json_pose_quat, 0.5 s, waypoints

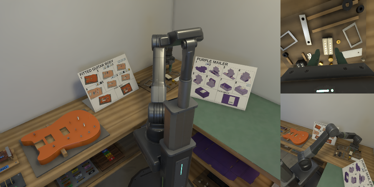R 589 -366 943, 0 0 -100, 14 -99 0, 46. Base. Camera -783 451 1869, 75 -31 -59, -40 -91 -4
{"arm": {"position": [0.589, -0.366, 0.943], "rotation": [0.002, 0.998, 0.068, -0.001], "gripper": 0.046}, "base": [0.000, 0.000, 0.000]}

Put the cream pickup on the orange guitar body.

{"arm": {"position": [0.587, -0.369, 0.896], "rotation": [0.001, 0.998, 0.064, -0.002]}}
